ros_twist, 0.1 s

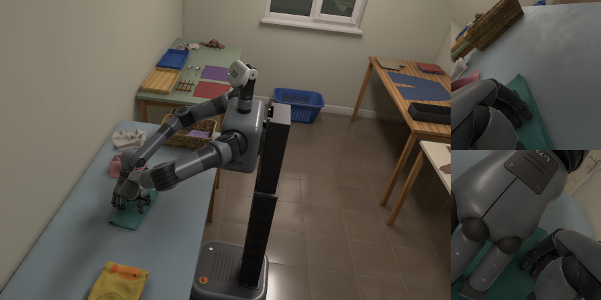R 556 174 821, 0 0 -100, 10 99 0, 43, tips 16 17 123, 26 76 125, 6 77 124, -15 77 121. L 462 179 821, -1 -1 -100, 4 100 -1, 43, tips 17 -16 124, 26 -76 125, 6 -76 124, -15 -77 121. Base. Camera -17 1423 2098, 7 -82 -57, -98 -15 9

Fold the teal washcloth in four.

right_twist: {linear: {x: 0.000, y: 0.000, z: 0.000}, angular: {x: 0.00, y: 0.00, z: 0.00}}
right_gripper: {position: 0.044}
right_thumb: {thumb_x: -0.002, thumb_y: -0.010, thumb_z: 0.010}
right_index: {index_x: 0.000, index_y: 0.000, index_z: 0.000}
right_middle: {middle_x: 0.000, middle_y: 0.000, middle_z: 0.000}
right_ring: {ring_x: 0.000, ring_y: 0.000, ring_z: 0.000}
left_twist: {linear: {x: 0.002, y: 0.002, z: 0.008}, angular: {x: 0.00, y: 0.00, z: 0.00}}
left_gripper: {position: 0.043}
left_thumb: {thumb_x: 0.000, thumb_y: 0.000, thumb_z: 0.000}
left_index: {index_x: 0.000, index_y: 0.000, index_z: 0.000}
left_middle: {middle_x: 0.000, middle_y: 0.000, middle_z: 0.000}
left_ring: {ring_x: 0.000, ring_y: 0.000, ring_z: 0.000}
cmd_vel: {linear: {x: 0.000, y: 0.000}, angular: {z: 0.00}}
